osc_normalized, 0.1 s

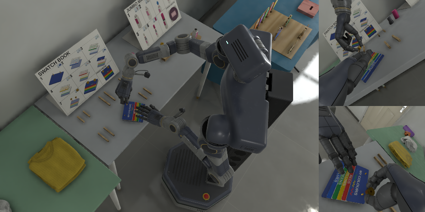R 532 -72 875, 0 0 -100, 12 99 0, 15, tips 15 30 124, 23 57 125, 6 61 126, -10 43 57, -22 42 52. L 372 -14 818, 25 -11 -96, -88 39 -27, 30, tips 55 -104 74, 26 -143 97, 4 -153 102, -18 -145 97, -40 -122 87. Base. Camera 229 691 2226, 8 -49 -87, -97 -23 5

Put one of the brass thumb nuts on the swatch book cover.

[0.000, 0.000, 0.000, 0.000, 0.000, 0.000, 1.00, 0.000, 0.000, 0.000, 0.000, 0.000, 0.000, 0.000, 0.000, 0.000, 0.000, 0.000, 0.000, 0.000, 0.000, 0.000, -0.002, -0.005, -0.068, 0.000, 0.000, 0.000, 0.39, 0.000, 0.000, 0.000, 0.000, 0.000, 0.000, 0.000, 0.000, 0.000, 0.000, 0.000, 0.000, 0.000, 0.000, 0.000, 0.000, 0.000, 0.000]
